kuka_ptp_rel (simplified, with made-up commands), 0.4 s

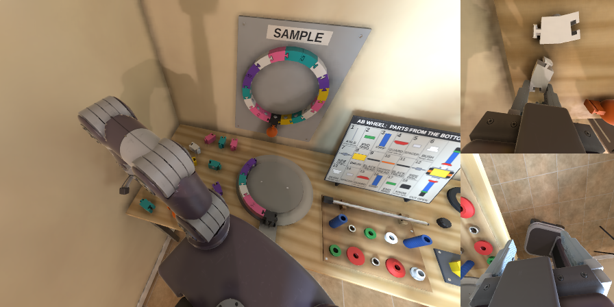R joints 55 12 23 134 1 11 8, 196 -382 836, 0 0 -100, -90 -43 0, 94. L joints 93 30 37 94 -1 19 -82, 38 552 755, 0 1 -100, 19 -98 -1, 32. Torso joints 629. Base. Head 40 54. Camera -4 48 1496, 45 38 -81, 64 -77 0

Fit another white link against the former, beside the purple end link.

L: PTP_REL {A1 -0.13, A2 -0.78, A3 -0.27, A4 0.44, A5 0.03, A6 0.60, A7 0.10}
L: GRIP(0.3)
